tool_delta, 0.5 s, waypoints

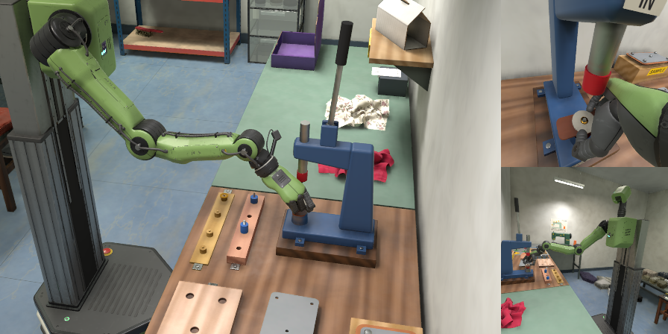R 134 944 1272, 31 92 25, 62 0 -78, 22, tips 17 21 107, 17 72 108, 6 43 69, -10 41 61. Base. Camera 1053, 0 54 84, 100 0 0

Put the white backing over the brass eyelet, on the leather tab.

R502499497499503502504t499496500i499503500m500500501r500500500 B500500500
